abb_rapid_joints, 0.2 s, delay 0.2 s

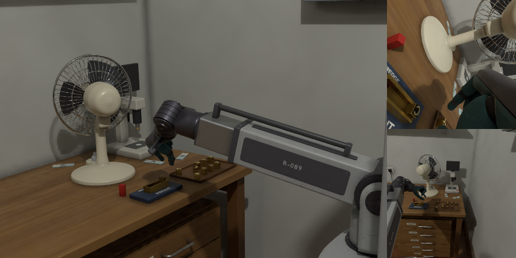R joints -12 103 80 -40 -69 11, 701 6 94, 2 -53 -84, 99 -10 10, 11, tips 15 26 122, 15 69 123, 6 36 87, -9 31 78, -18 32 70. Torso joints 397. Camera -311 1101 557, 62 -75 -24, -78 -63 -3
MoveAbsJ [-11.7,102.7,80.1,-40.3,-69.2,11.3], vmax, fine, tool0;
g_MoveTo 11.5;
Set_thumb [15.3,26.0,121.9];
Set_index [15.2,68.9,122.9];
Set_middle [6.5,36.1,86.8];
Set_ring [-8.6,31.2,78.2];
Set_little [-18.2,32.2,70.1];
Set_torso [397.4];

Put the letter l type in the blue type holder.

MoveAbsJ [-6.1,101.5,76.3,-47.3,-66.3,24.8], vmax, fine, tool0;
g_MoveTo 11.6;
Set_thumb [15.4,25.8,121.9];
Set_index [15.2,69.1,122.9];
Set_middle [6.5,36.1,86.9];
Set_ring [-8.6,31.2,77.2];
Set_little [-17.7,32.2,70.9];
